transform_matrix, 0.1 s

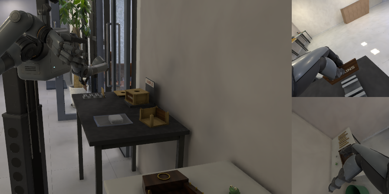R 409 -372 1351, 86 44 -27, 31 -86 -40, 96, tips 17 -13 122, 29 106 123, 6 107 125, -18 107 121. L -71 774 953, -17 19 -97, 87 49 -5, 0, tips 17 -38 123, 24 -54 125, 6 -53 123, -13 -52 121. Base. Camera 818 -1359 1460, -17 95 -26, 98 18 2
right matrix: 0.405 0.314 0.859 0.409 -0.260 -0.861 0.437 -0.372 0.876 -0.401 -0.267 1.351; gripper: 0.096; thumb: 0.017 -0.013 0.122; index: 0.029 0.106 0.123; middle: 0.006 0.107 0.125; ring: -0.018 0.107 0.121
left matrix: -0.466 0.869 -0.169 -0.071 0.848 0.493 0.194 0.774 0.252 -0.052 -0.966 0.953; gripper: 0.000; thumb: 0.017 -0.038 0.123; index: 0.024 -0.054 0.125; middle: 0.006 -0.053 0.123; ring: -0.013 -0.052 0.121
base: 0.000 0.000 0.000

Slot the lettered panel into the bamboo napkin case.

left matrix: -0.467 0.868 -0.169 -0.070 0.848 0.494 0.191 0.774 0.249 -0.055 -0.967 0.967; thumb: 0.021 -0.068 0.108; index: 0.023 -0.036 0.116; middle: 0.006 -0.046 0.120; ring: -0.013 -0.046 0.119
